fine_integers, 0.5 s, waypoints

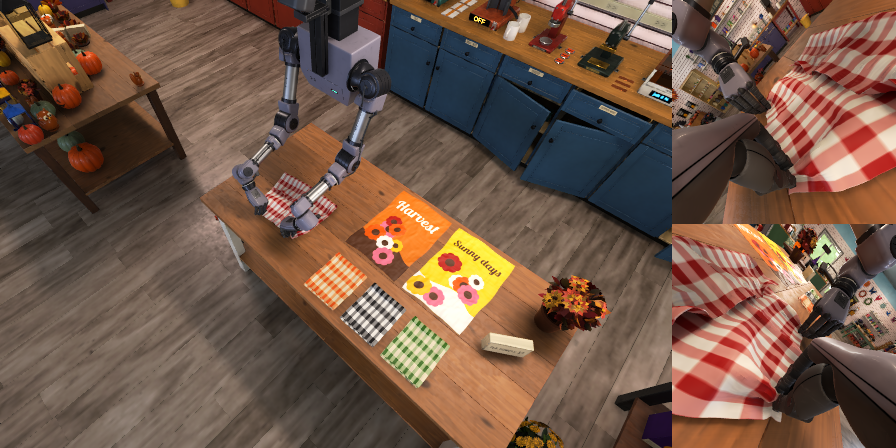R 488 -58 16, 16 4 -99, -5 100 3, 0, tips 14 37 125, 21 50 126, 5 49 126, -11 47 122, -28 48 109. L 480 144 16, 16 -2 -99, -4 100 -3, 0, tips 14 -36 126, 20 -48 125, 5 -48 126, -11 -47 121, -28 -48 110. Base. Camera 1028 939 1494, -41 -38 -83, -68 73 0
48803,-5812,1604,-778,29809,559,0,1358,3695,12522,2066,5017,12556,500,4880,12650,-1074,4696,12195,-2829,4813,10935,48038,14406,1639,-578,29797,-373,0,1381,-3616,12613,2048,-4805,12484,500,-4793,12576,-1078,-4726,12119,-2836,-4849,10965,0,0,0

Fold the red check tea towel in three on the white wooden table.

47681,-5918,3484,-1192,28564,1401,0,1782,6253,11437,1966,3719,12057,500,3999,12171,-1028,4693,12194,-2848,4882,10930,46936,14184,3572,-241,28467,-1126,0,1737,-6132,11660,1948,-3760,12035,500,-4187,12213,-1030,-4723,12118,-2859,-4838,10965,6,5,0
